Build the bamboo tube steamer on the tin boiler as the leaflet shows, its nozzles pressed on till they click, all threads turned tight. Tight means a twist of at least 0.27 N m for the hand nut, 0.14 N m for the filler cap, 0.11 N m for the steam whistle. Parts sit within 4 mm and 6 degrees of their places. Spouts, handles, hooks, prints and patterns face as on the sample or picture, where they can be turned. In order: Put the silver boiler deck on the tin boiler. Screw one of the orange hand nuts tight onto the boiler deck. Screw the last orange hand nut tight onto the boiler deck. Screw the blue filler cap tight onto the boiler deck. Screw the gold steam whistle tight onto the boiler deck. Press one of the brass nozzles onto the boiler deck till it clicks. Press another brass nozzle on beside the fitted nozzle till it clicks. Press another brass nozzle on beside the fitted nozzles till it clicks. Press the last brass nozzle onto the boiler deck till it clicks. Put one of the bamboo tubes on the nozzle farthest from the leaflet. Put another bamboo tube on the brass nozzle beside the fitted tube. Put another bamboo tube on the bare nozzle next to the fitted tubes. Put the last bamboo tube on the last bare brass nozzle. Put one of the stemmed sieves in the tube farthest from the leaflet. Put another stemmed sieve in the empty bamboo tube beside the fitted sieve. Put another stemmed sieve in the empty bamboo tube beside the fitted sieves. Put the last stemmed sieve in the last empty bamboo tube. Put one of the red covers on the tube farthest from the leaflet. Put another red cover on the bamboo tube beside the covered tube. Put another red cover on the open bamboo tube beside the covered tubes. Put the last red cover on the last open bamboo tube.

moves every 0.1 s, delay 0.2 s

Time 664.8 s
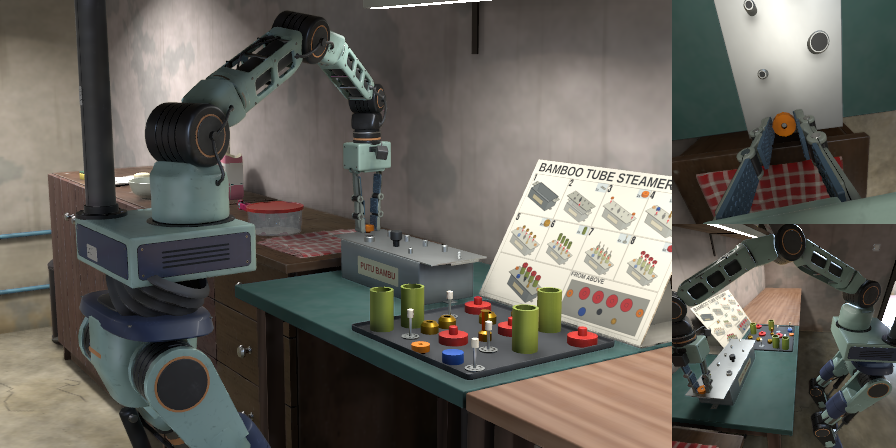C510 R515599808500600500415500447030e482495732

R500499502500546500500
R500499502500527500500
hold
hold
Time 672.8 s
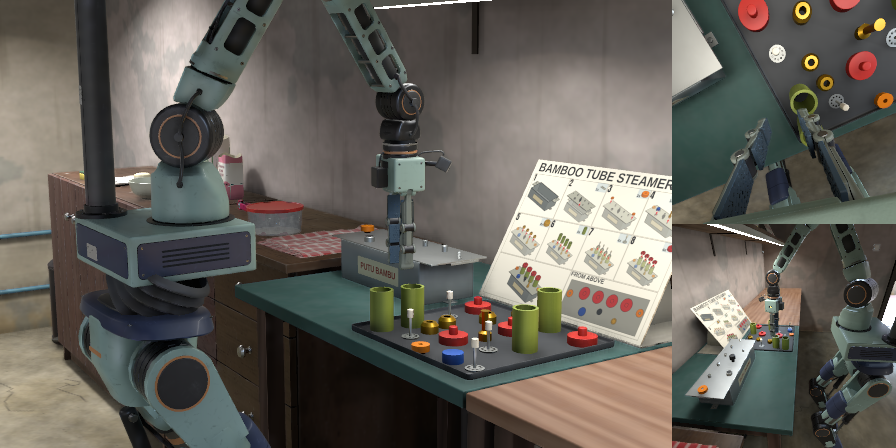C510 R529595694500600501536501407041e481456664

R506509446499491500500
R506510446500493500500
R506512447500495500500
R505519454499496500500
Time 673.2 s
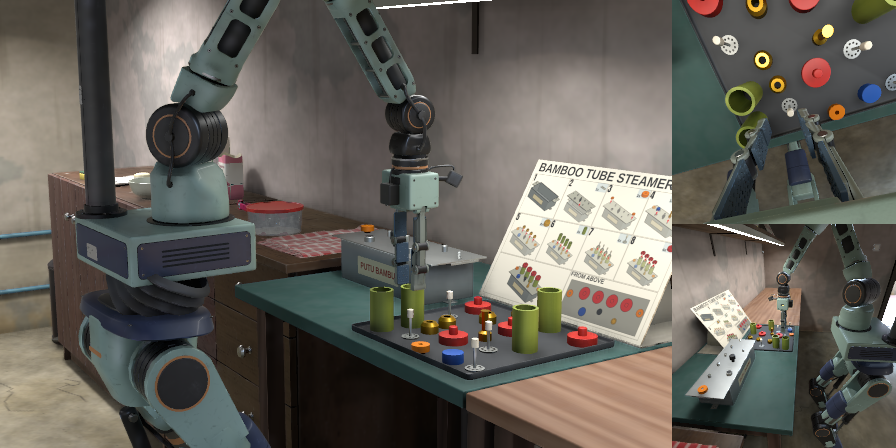C510 R532599670500600501549501413041e482458651

R504525463499497500500
R503525478
R501519492
R501510499
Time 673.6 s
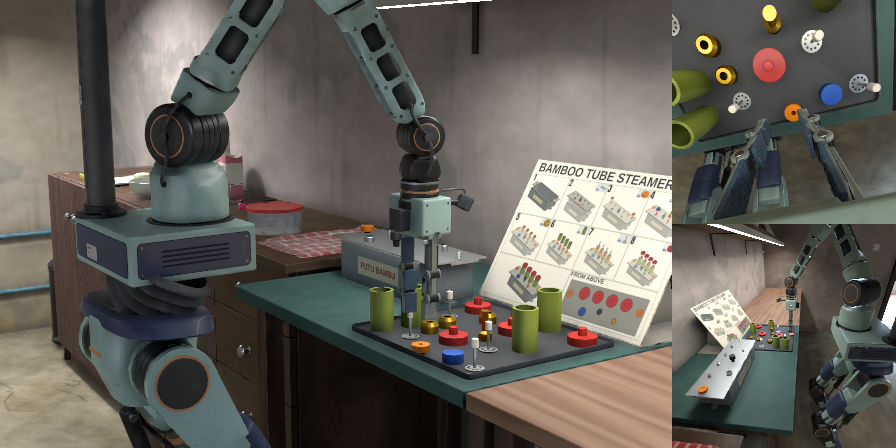C510 R534607650500600501555501416041e486464640

R500503500
hold
hold
R500506500
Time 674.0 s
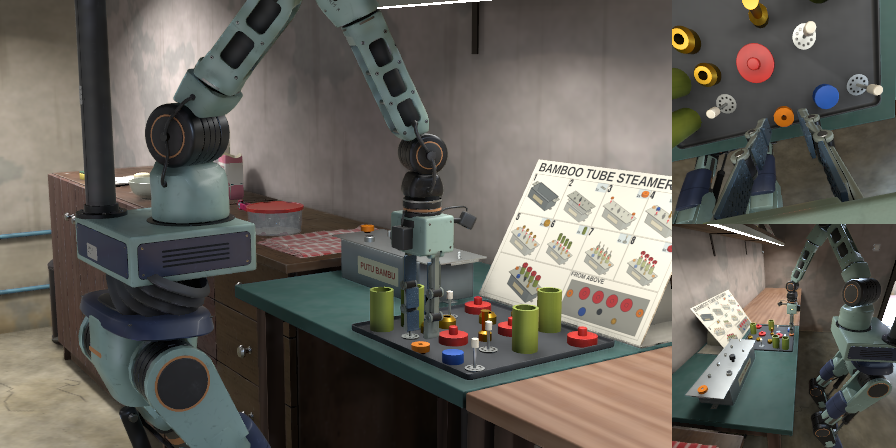C510 R535613647500600501555501416041e490467639

R500513500
R500514500
R500510501
R500505500
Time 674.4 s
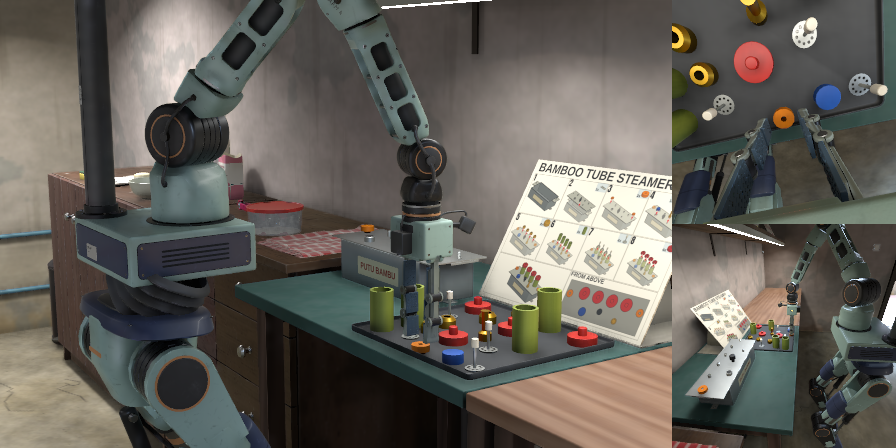C510 R534616647500600501555501416041e492468639

R500502500
hold
hold
R500500500500500500483
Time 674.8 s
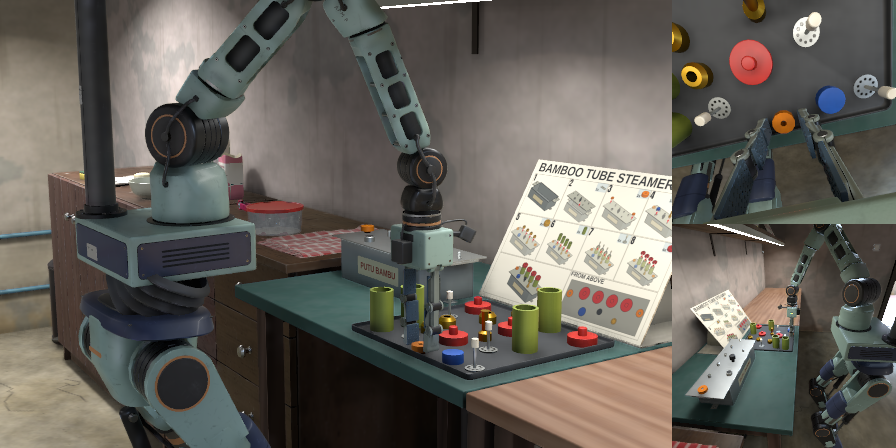C510 R534619647500600501555501416041e494470639

hold
hold
hold
hold
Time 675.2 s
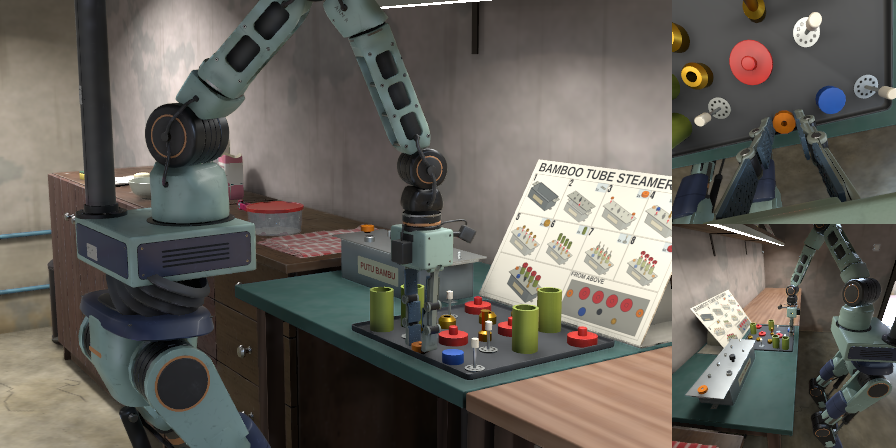C510 R534619647500600501555501416030e494470639

hold
R500487502500498500500
R501474506500494500500e481485498
R504467517500484500500e480484501
R508469529500473500500e486488504
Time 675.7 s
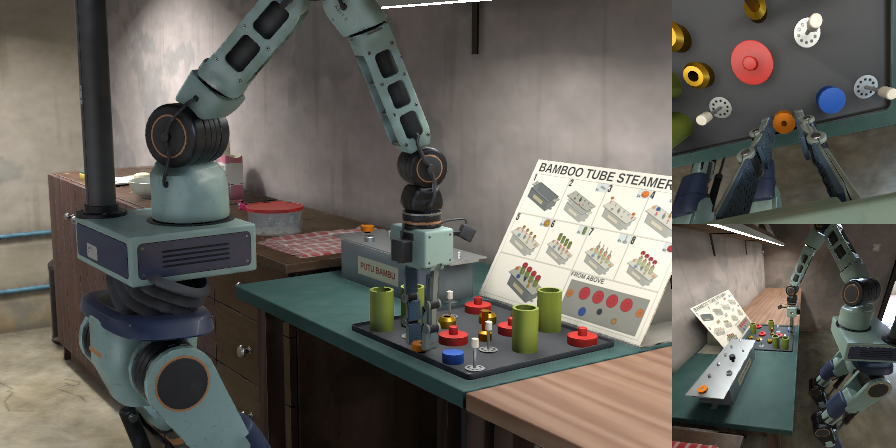C510 R535617648500600501556501417030e493469639

R511476538500460500500
R512484541500449501500
R511490540500446501500
R511492540501445500500
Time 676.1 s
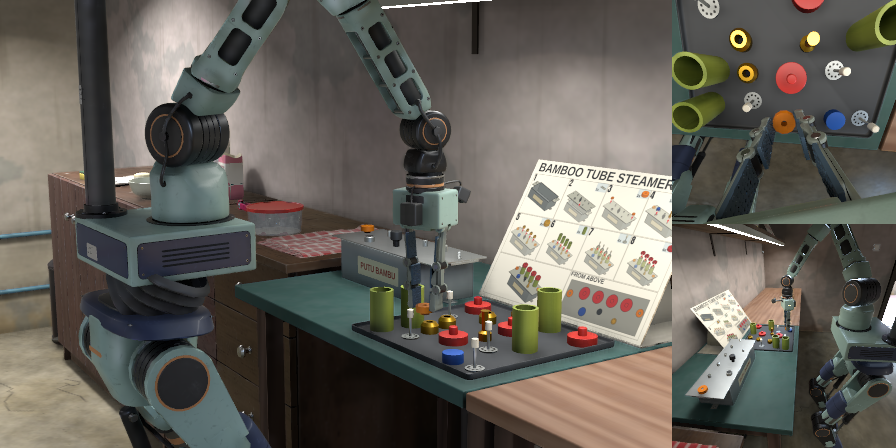C510 R538603660500600500584500446030e486463641

R511492539501444500500
R511493538501445500500e515514495
R510493539501445500500e517517496
R510493538500447500500e517517498
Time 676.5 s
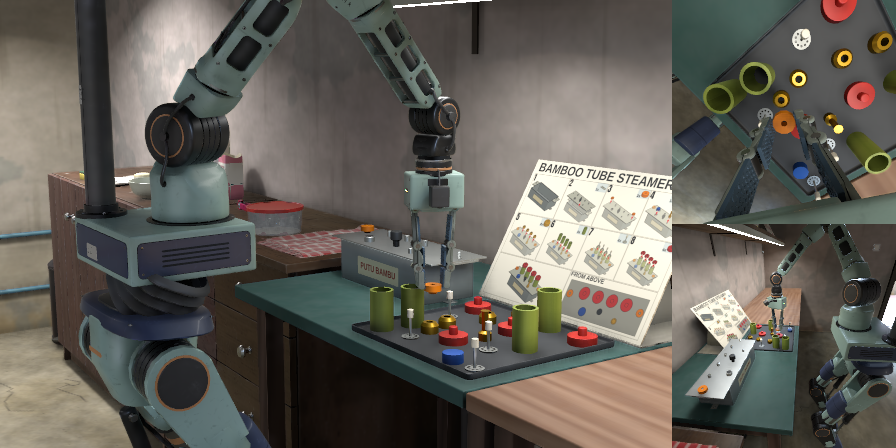C510 R542599677499600500597501526030e491467640

R510492538500446499500
R511493538501446500500
R511492539501445500500
R511493539500446500500
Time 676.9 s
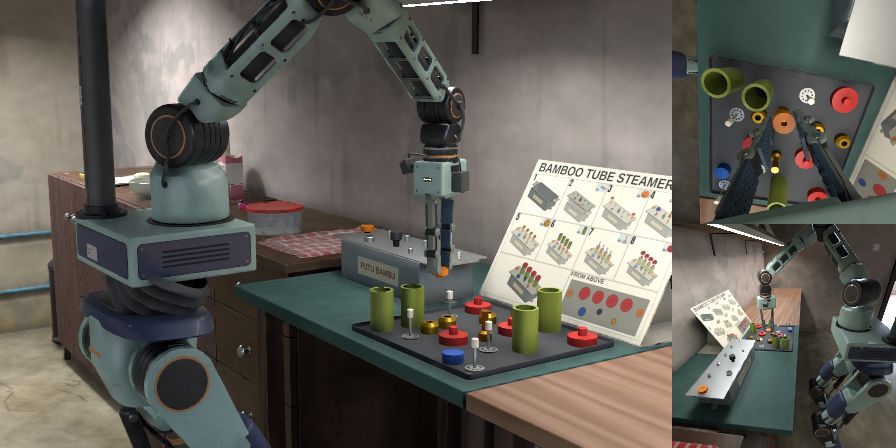C510 R546596694500600500546501589030e499474640

R511492542500445500500
R512491546501447500500e523525517
R513491546501458500500e521523522
R512492542500473499500e516517527
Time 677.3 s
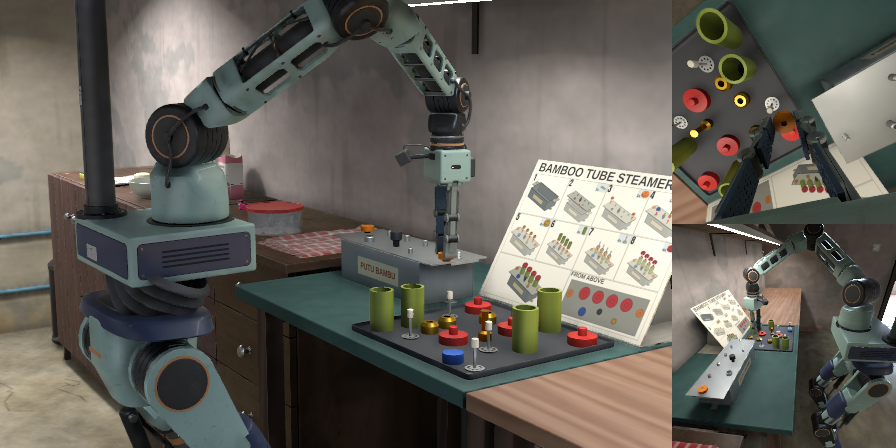C510 R551592712499600500465500594030e509484645

R508496532500485499500
R505499521501494499500
R503500508
R501500502501500500500
